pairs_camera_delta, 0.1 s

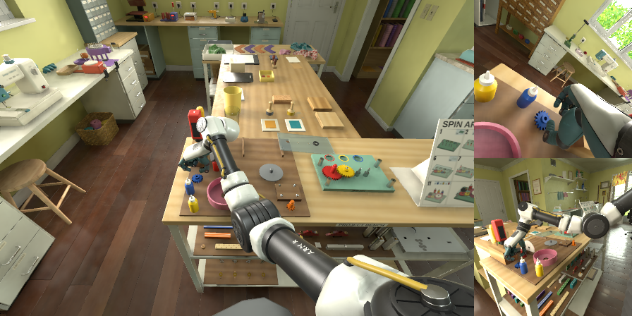R -156 52 772, -8 73 68, -100 -10 -1, 16, tips 17 25 107, 17 69 108, 6 43 74, -10 40 66, -21 39 60. Base. Head -23 42. Camera 617, 1 -73 -69

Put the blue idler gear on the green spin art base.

position x=+1 y=+6 z=+6 rotation rx=+0.3 ry=+0.3 rz=+0.2 grip=+1 thumb thumb_x=+1 thumb_y=+0 thumb_z=+0 index index_x=+0 index_y=-1 index_z=-1 middle middle_x=+0 middle_y=+1 middle_z=+0 ring ring_x=+0 ring_y=+0 ring_z=+0 little little_x=+0 little_y=+0 little_z=+0 | base forward=+0 left=+0 turn_left=+0.0
